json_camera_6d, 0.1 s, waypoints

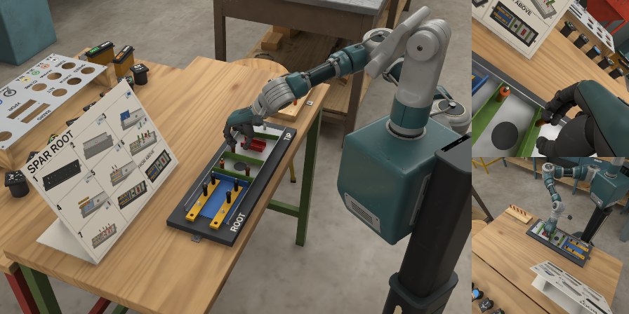R 9 -38 1511, -2 77 64, -92 -27 30, 22, tips 15 27 124, 24 63 124, 6 64 124, -10 40 66, -22 39 59. Base. Camera 1013, 0 -77 -64
{"arm": {"position": [0.009, -0.038, 1.511], "rotation": [-0.400, 0.584, -0.706, -0.916, -0.269, 0.297], "gripper": 0.022, "thumb": [0.015, 0.027, 0.124], "index": [0.024, 0.063, 0.124], "middle": [0.006, 0.064, 0.124], "ring": [-0.010, 0.040, 0.066], "little": [-0.022, 0.039, 0.059]}, "base": [0.000, 0.000, 0.000]}

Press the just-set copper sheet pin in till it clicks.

{"arm": {"position": [0.010, -0.053, 1.500], "rotation": [-0.403, 0.588, -0.701, -0.915, -0.253, 0.314], "gripper": 0.029, "thumb": [0.015, 0.027, 0.124], "index": [0.025, 0.071, 0.127], "middle": [0.006, 0.070, 0.126], "ring": [-0.010, 0.040, 0.066], "little": [-0.021, 0.039, 0.059]}, "base": [0.000, 0.000, 0.001]}
